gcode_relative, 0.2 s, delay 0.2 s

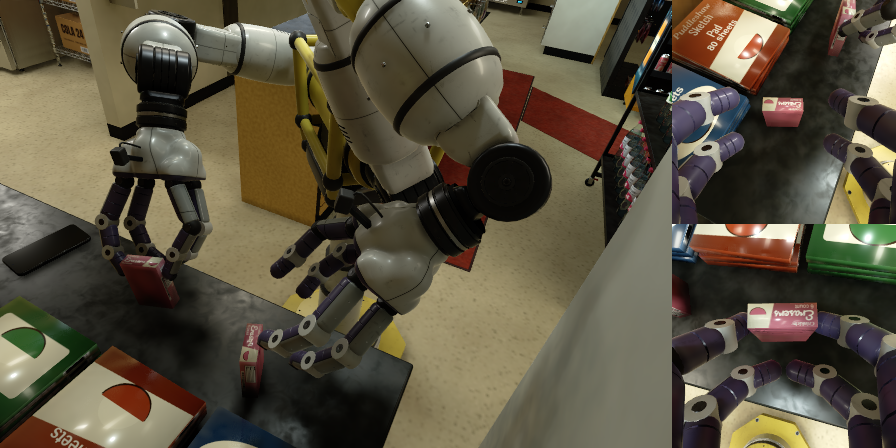R 543 437 98, 15 56 -81, 87 -46 -16, 63, tips 30 -45 235, 29 43 235, -29 14 227, -29 -15 227. L 341 660 180, 68 -20 -71, -28 -96 0, 100, tips 29 62 235, 29 -63 234, -29 -63 234, -29 63 235. Camera 435 1061 671, -26 -74 -62, -96 27 9

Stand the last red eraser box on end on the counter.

T1 G91 G1 X1.5 Y-1.0 Z-6.1 A-0.9 B-2.2 C2.1 S47.8
T2 G91 G1 X-0.1 Y0.1 Z0.0
